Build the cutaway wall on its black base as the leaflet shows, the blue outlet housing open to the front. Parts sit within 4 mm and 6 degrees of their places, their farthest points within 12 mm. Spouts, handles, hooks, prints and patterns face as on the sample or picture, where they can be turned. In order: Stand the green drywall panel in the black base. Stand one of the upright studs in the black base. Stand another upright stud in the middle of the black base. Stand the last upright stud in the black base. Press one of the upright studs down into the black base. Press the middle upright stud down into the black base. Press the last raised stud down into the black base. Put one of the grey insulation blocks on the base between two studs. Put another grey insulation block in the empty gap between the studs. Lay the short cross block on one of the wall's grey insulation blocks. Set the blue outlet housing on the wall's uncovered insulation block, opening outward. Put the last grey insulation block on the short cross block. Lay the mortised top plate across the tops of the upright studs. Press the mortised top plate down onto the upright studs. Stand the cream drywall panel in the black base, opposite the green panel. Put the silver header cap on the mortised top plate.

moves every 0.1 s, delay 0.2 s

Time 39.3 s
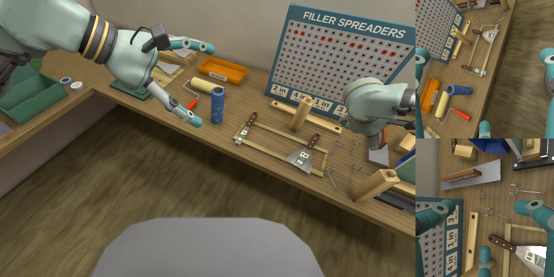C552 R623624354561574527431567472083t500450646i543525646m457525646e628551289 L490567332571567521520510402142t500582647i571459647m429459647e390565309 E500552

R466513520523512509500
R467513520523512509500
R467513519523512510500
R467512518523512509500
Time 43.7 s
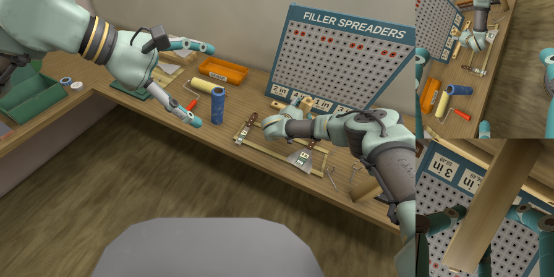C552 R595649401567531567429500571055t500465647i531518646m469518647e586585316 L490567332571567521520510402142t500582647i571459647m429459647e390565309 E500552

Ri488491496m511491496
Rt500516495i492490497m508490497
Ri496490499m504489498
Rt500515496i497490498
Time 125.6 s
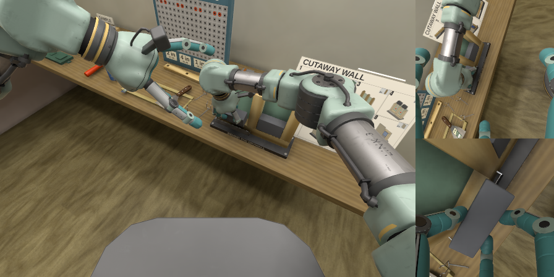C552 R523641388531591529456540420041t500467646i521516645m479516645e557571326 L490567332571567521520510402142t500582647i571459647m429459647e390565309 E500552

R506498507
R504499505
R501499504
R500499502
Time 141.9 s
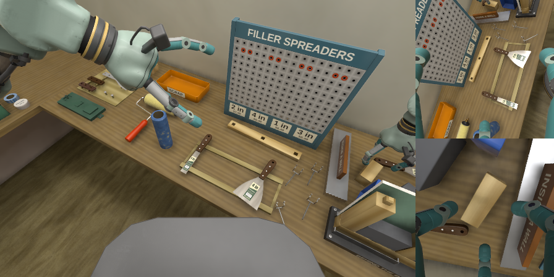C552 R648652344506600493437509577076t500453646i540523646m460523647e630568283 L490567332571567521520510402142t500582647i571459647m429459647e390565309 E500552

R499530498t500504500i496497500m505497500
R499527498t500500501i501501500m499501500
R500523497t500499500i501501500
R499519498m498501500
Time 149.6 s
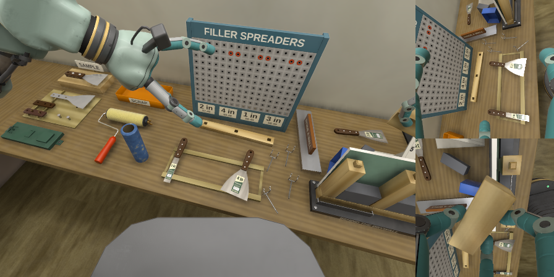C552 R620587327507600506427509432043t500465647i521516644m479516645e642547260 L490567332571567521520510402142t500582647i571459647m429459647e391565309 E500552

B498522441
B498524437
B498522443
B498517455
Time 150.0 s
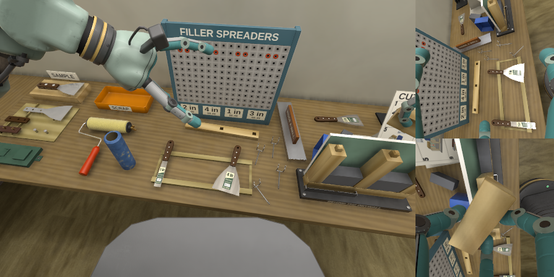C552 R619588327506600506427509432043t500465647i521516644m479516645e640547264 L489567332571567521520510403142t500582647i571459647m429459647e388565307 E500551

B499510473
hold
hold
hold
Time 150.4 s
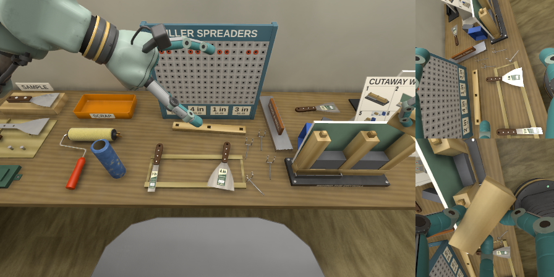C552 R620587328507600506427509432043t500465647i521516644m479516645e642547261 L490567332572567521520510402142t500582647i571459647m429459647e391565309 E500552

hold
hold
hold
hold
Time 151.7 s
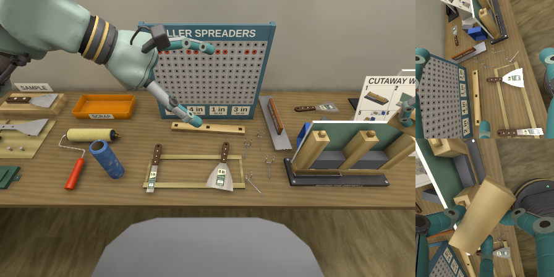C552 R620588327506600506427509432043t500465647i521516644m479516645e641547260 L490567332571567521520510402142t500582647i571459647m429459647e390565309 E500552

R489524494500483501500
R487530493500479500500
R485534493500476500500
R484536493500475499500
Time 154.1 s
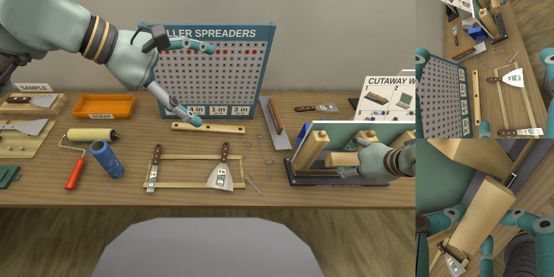C552 R602630327501586552500552414043t500465647i521516644m479516645e644559245 L490567332571567521520510402142t500582647i571459647m429459647e390565309 E500552

hold
hold
hold
R499499498
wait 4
R499497502495506501500
R498497505490511502500
R498497509490511502500
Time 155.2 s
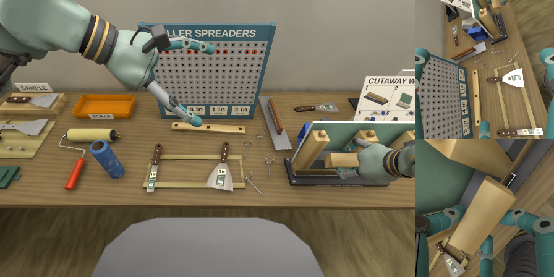C552 R601630327501586552500552414043t500465647i521516644m479516645e644559245 L490567332571567521520510402142t500582647i571459647m429459647e390565309 E500552

R498498510
R497498507
R496499504
hold
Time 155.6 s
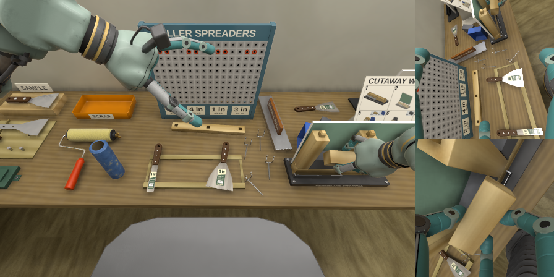C552 R601630329504590544490544411043t500465647i521516644m479516645e643560251 L490567332571567521520510402142t500582647i571459647m429459647e390565309 E500552

R497499500
R499499501500498500500
R500499503500495500500
R500499505500493500500
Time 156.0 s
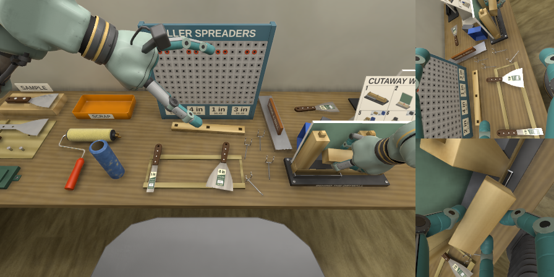C552 R601630330504590543489543410043t500465647i521516644m479516645e643560253 L490567332571567521520510402142t500582647i571459647m429459647e390565309 E500552

R501499507500493500500
R501500508500494500500
R501501508500495500500
hold
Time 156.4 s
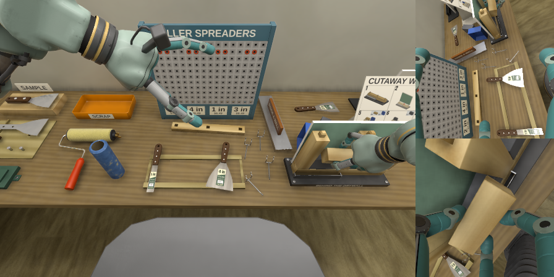C552 R601631332502590543494543410043t500465647i521516644m479516645e643560253 L490567332571567521520510402142t500582647i571459647m429459647e390565309 E500551

R500500503
hold
hold
hold
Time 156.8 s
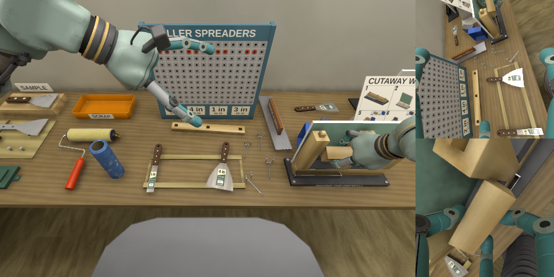C552 R601631334500591542498542409043t500465647i521516644m479516645e642561254 L490567332571567521520510402142t500582647i571459647m429459647e390565309 E500552

R499501503
R499504508
R499507513500499499500e496503517
R499508514e495502519
R499509512
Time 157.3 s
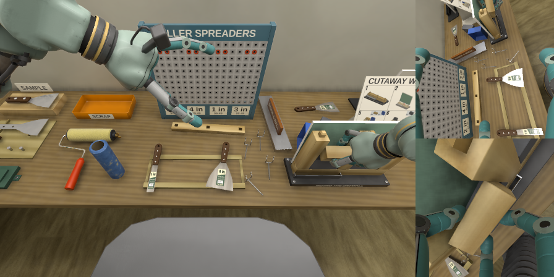C552 R601632335500590543498543410043t500465647i521516644m479516645e642561255 L490567332571567521520510402142t500582647i571459647m429459647e390565309 E500552

R498509508
R499508503
R499506500501500500500
R499504499
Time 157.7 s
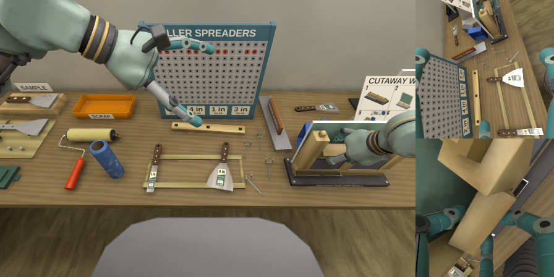C552 R601635339500591542499542409043t500465647i521516644m479516645e641561259 L490567332571567521520510402142t500582647i571459647m429459647e390565309 E500552

Rt500507498i498496499m502496499
Rt500502500i499499500m501499500
Rt500499500i501500500m499500500
Rt500498500i502501500m498501500
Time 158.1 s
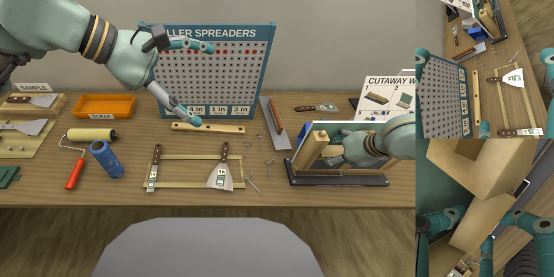C552 R601637340500590543499543410043t500465647i521516644m479516645e641562260 L490567332571567521520510402142t500582647i571459647m429459647e390565309 E500552

Rt500497500i504502500m496502500
Rt500496499i504502500m495502500
Rt500496499i509503501m490503501
Rt500497500i509502502m491502502
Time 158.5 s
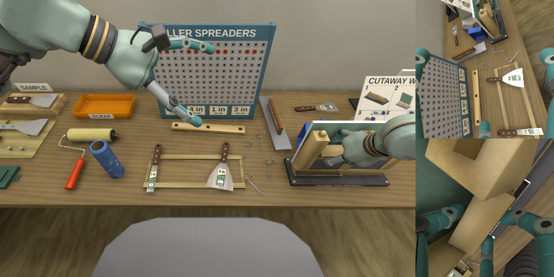C552 R601638340500590543499543410047t500462647i523517644m478517645e641562260 L490567332571567521520510402142t500582647i571459647m429459647e390565309 E500552

Rt500501500m493502501
Ri504500501m496501501
hold
Ri502500500
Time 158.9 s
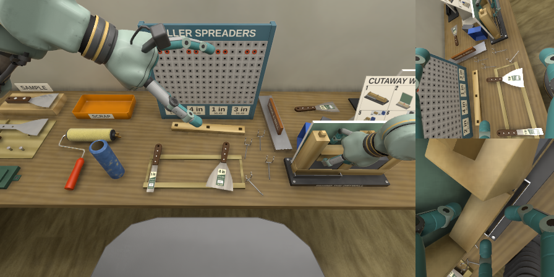C552 R601638340500590543499543410062t500458647i532520646m468520646e641562260 L490567332571567521520510402142t500582647i571459647m429459647e390565309 E500552

R499497499
R499496499
R499494499
R499492499
R499491499
R499491499
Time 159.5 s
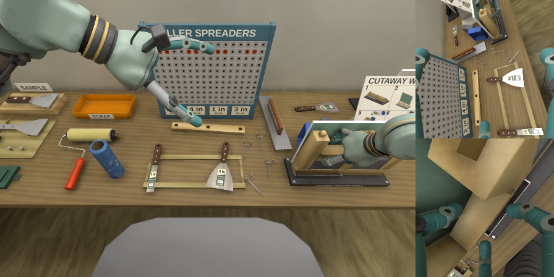C552 R601637340500590543499543410063t500460646i534520646m466520647e641562260 L490567332571567521520510402142t500582647i571459647m429459647e390565309 E500552

R499490498t500497500i503502500m497501500
R499486497
R499481495t500498500m497501500
R499483496
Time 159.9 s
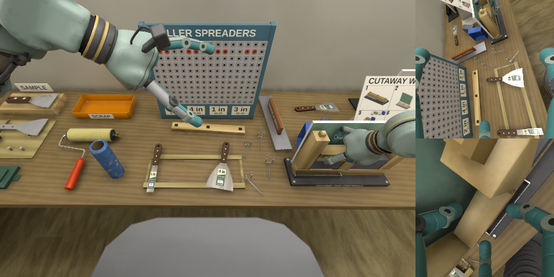C552 R601635340500590543499543410064t500459646i535520646m466520647e641561260 L490567332571567521520510402142t500582647i571459647m429459647e390565309 E500552

hold
hold
hold
hold
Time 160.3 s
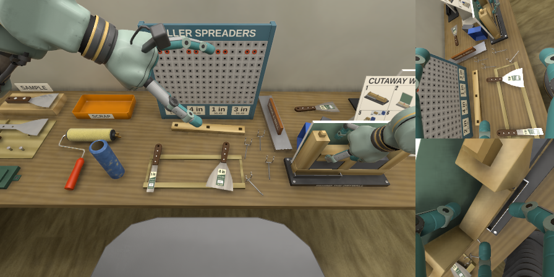C552 R601630339500590543499543410069t500457646i537521646m463521647e642560258 L490567332571567521520510402142t500582647i571459647m429459647e390565309 E500551

R500500497506500500500t500504500i497498500m504498500
R500502495513500500500t500512500i490494500m510494500
R500504492518500500500m510494500
R499505491520500500500t500507500i494496500m506497500
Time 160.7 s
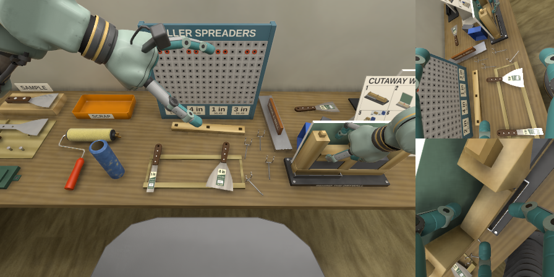C552 R602630339500589545499545411066t500459646i536521646m465521647e642560257 L490567332571567521520510402142t500582647i571459647m429459647e390565309 E500552

R499505491521500500500t500503499i496497499m505497498
R499506492521500500500t500503500i498499500m502498500
R498507496t500502500i498499500m503498500
R498508500509499500500t500504499i494497499m506497499
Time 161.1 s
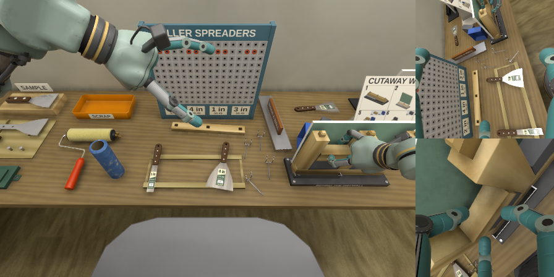C552 R602632338501578563499563422046t500469646i528515646m474515646e643561250 L490566332571567521520510402142t500582647i571459647m429459647e390565310 E500552

R497505504t500500501i499500500m501500500
R498503504t500504499i496498499m504498499
R499500504t500499501i501501501m497501501
R500499503
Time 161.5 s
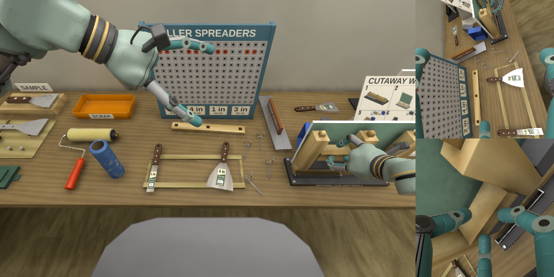C552 R602634338500571570500570429039t500472646i524514646m477513646e643562248 L490567332571567521520510402142t500582647i571459647m429459647e390565309 E500552

hold
hold
R499497497
R499495493
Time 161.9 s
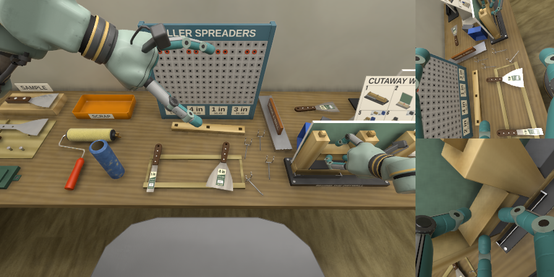C552 R602635339500571571500571429041t500471647i525514646m475514646e643562249 L490567332571567521520510402142t500582647i571459647m429459647e390565309 E500552

hold
R499496494
hold
hold
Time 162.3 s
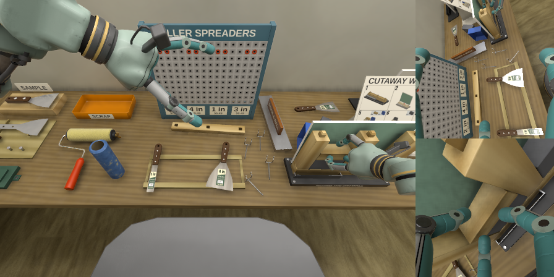C552 R602634338500571571500571429041t500471647i525515646m475514647e643562248 L490567332571567521520510402142t500582647i571459647m429459647e390565309 E500551

hold
R499490487
R498483475500501501500t500504500i497498500m504498500
R496481470499504504500t500503499i497498499m503498499
R493486474498508509500t500506498i493495497m508496497
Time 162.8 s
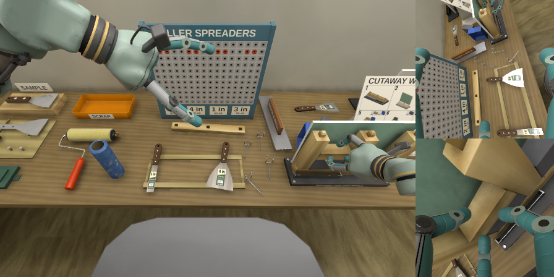C552 R602633337500571571500571429041t500471647i525515646m475514647e644562247 L490567332571567521520510402142t500582647i571459647m429459647e390565309 E500552

R491494482496512514500t500501500i499499500m501500500
R489501489495514518500t500503499i497498499m504498499
R488505493494516520500t500499501i501501502m498501502
R487506494494516520500t500502500i498499500m502499500
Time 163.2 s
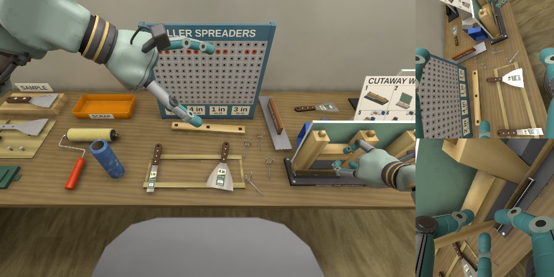C552 R600629329499572569490569428030t500476645i520511645m480511645e644559241 L490566332571567521520510402142t500582647i571459647m429459647e390565310 E500552

R486506494493517521500t500498501i502501501m498501501
R486506493494517521500t500499501i501501501
R486506494494517521500
R487507494494516520500
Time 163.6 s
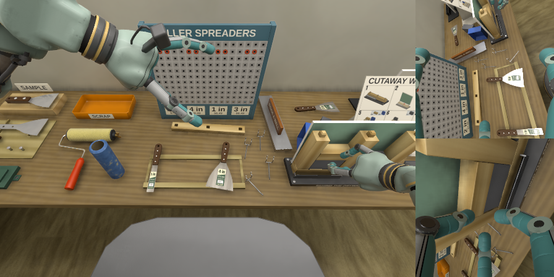C552 R597631327495576565464559428030t500477646i520511646m480511646e644559241 L490567332571567521520510402142t500582647i571459647m429459647e390565309 E500551

R486507496494516520500
R484507497494517520500
R483507498494517520500
R483507498494518520500
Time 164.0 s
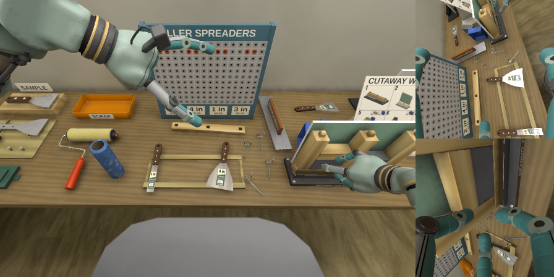C552 R593634326489578562440544434033t500475647i521513647m479512646e644560243 L490567332571567521520510402142t500582647i571459647m429459647e390565310 E500552

R482508499494518519500
R480508500495519518500
R478508502495520518500
R477508502495520517500
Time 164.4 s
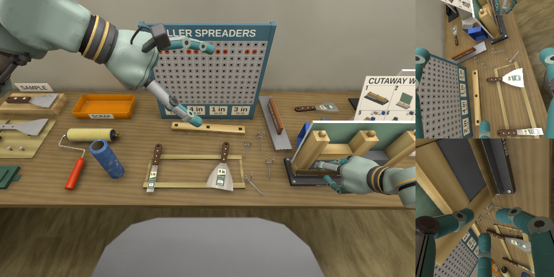C552 R587636325484579559420525445033t500475647i521513647m479512646e644561246 L490567332571567521520510402142t500582647i571459647m429459647e390565309 E500551

R477508503495521516500e494512526
R478508504495522515500
R479507505496523514500
R480507506496524514500
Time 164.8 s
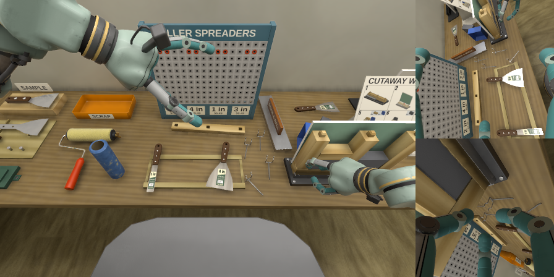C552 R581639326481579559408506462033t500475647i521513647m479512646e643565252 L490567332571567521520510402142t500582647i571459647m429459647e390565309 E500552

R481507506496524513500
R483507507496524513500
R484508507495524513500
R485508508495524513500
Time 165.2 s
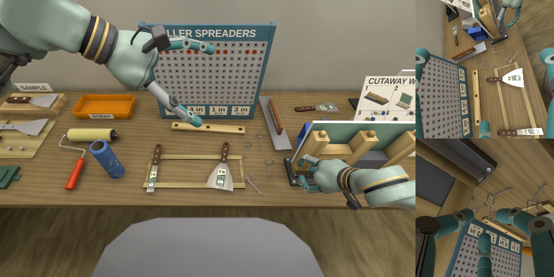C552 R575642328484579559401490486033t500475647i521513647m479512646e640570260 L490567332571567521520510402142t500582647i571459647m429459647e390565309 E500552

R485508510496524513500
R485508511497524512500
R484509514498524512500
R484509516499524512500
